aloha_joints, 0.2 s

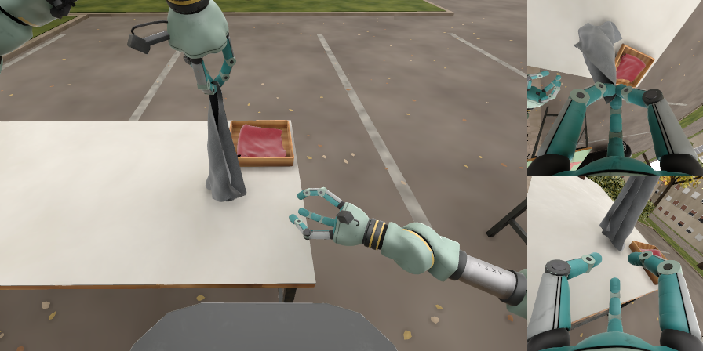R joints 32 57 -61 122 -126 8 -94, 463 -88 927, 52 84 -18, 85 -52 0, 45, tips 0 -30 146, 26 15 147, -26 15 147. L joints 112 24 -81 88 -130 121 78, 568 97 1185, 34 -3 -94, 54 82 17, 0, tips 0 8 145, 7 -3 145, -8 -3 145. Torso joints 360. Base. Head 0 45. Camera 107 -1 1397, 71 0 -71, 0 -100 0
[1.947, 0.420, -1.417, 1.535, -2.267, 2.116, 1.362, 0.00, 0.000, 0.008, 0.145, 0.007, -0.003, 0.145, -0.008, -0.003, 0.145, 0.560, 0.988, -1.058, 2.128, -2.200, 0.138, -1.639, 0.31, 0.000, -0.030, 0.146, 0.026, 0.015, 0.147, -0.026, 0.015, 0.147, 0.360, 0.000, 0.000, 0.000, 0.002, 0.784]

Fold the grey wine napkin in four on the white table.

[1.947, 0.419, -1.417, 1.535, -2.267, 2.116, 1.362, 0.00, 0.000, 0.001, 0.141, -0.004, 0.002, 0.139, 0.004, 0.002, 0.138, 0.560, 0.988, -1.058, 2.128, -2.200, 0.138, -1.639, 0.31, 0.000, -0.031, 0.146, 0.026, 0.015, 0.146, -0.027, 0.015, 0.147, 0.360, 0.000, 0.000, 0.000, 0.003, 0.784]
